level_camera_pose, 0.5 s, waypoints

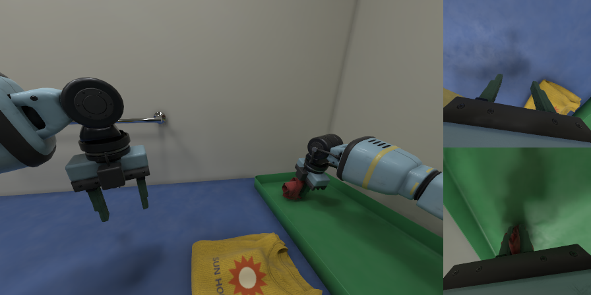R 301 344 518, -5 95 30, 13 30 -94, 10. L -196 216 269, -1 100 8, 88 -3 47, 60. Base. Head -8 18. Camera 376, 0 31 95, 100 0 0
R575586380495595530513530406010 L451554317499600508588497547060 B500500500 E500500

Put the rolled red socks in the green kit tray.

R575587382494592538513538408009
